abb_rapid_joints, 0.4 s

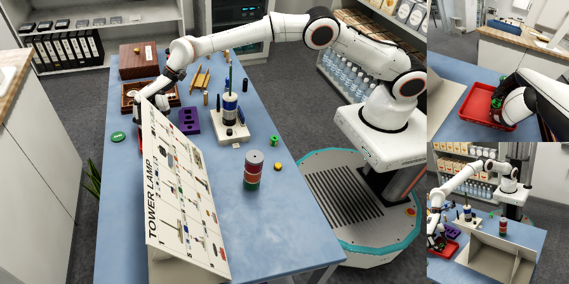R joints 18 57 50 20 49 -34, 897 -131 29, 5 33 -94, 99 -14 0, 21, tips 22 44 177, 34 86 178, 8 86 177, -15 61 80, -31 59 72. Torso joints 355. Base. Camera 862 634 710, -16 -68 -71, -97 24 -2
MoveAbsJ [17.5,56.7,49.6,19.8,49.1,-33.8], vmax, fine, tool0;
g_MoveTo 20.5;
Set_thumb [21.8,44.1,176.8];
Set_index [34.3,86.0,178.1];
Set_middle [8.4,85.9,177.4];
Set_ring [-14.6,61.2,79.6];
Set_little [-31.1,59.2,72.3];
Set_torso [355.4];
Set_base [0.0,0.0,0.0];

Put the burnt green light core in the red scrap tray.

MoveAbsJ [17.5,57.0,49.2,19.4,49.7,-33.6], vmax, fine, tool0;
g_MoveTo 28.0;
Set_thumb [21.8,39.8,176.8];
Set_index [34.2,91.8,178.0];
Set_middle [8.5,92.1,177.9];
Set_ring [-14.8,60.9,80.4];
Set_little [-30.8,58.6,73.3];
Set_base [-0.1,0.2,0.0];
